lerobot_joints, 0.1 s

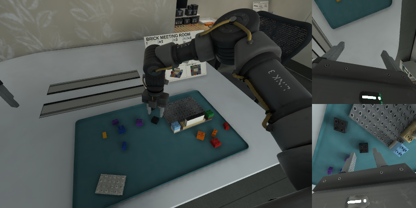R joints 105 11 -123 84 -61 18 17, 579 -134 69, 0 0 -100, -55 -83 0, 50. L joints 148 38 -132 116 -70 37 -138, 450 320 307, 0 0 -100, -90 43 0, 110. Torso joints 933. Base. Camera 129 -21 582, 69 -18 -70, -25 -97 0
{"right_j1.pos": 104.9, "right_j2.pos": 10.5, "right_j3.pos": -123.1, "right_j4.pos": 84.0, "right_j5.pos": -61.4, "right_j6.pos": 17.7, "right_j7.pos": 17.3, "right_grip.pos": 46, "left_j1.pos": 147.5, "left_j2.pos": 38.1, "left_j3.pos": -132.5, "left_j4.pos": 115.6, "left_j5.pos": -70.3, "left_j6.pos": 37.4, "left_j7.pos": -138.2, "left_grip.pos": 100, "t1.pos": 932.9, "forward.pos": 0.0, "left.pos": 0.0, "turn_left.pos": 0.0}

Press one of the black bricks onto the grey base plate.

{"right_j1.pos": 104.9, "right_j2.pos": 10.6, "right_j3.pos": -123.1, "right_j4.pos": 84.1, "right_j5.pos": -61.3, "right_j6.pos": 17.6, "right_j7.pos": 17.5, "right_grip.pos": 46, "left_j1.pos": 147.5, "left_j2.pos": 38.1, "left_j3.pos": -132.5, "left_j4.pos": 115.7, "left_j5.pos": -70.3, "left_j6.pos": 37.4, "left_j7.pos": -138.2, "left_grip.pos": 100, "t1.pos": 932.9, "forward.pos": -0.2, "left.pos": 0.0, "turn_left.pos": 0.0}
